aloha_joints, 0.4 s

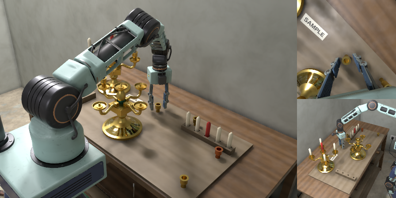R joints -6 70 26 61 -31 55 -27, 639 204 851, 0 0 -100, 87 -50 0, 50. Torso joints 440. Base. Camera -275 -616 1613, 62 60 -51, 70 -71 1
[-0.097, 1.229, 0.461, 1.058, -0.533, 0.962, -0.463, 0.37, 0.440, 0.000, 0.000, 0.000]

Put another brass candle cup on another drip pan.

[-0.097, 1.227, 0.461, 1.061, -0.534, 0.961, -0.467, 0.14, 0.440, 0.000, 0.000, 0.000]
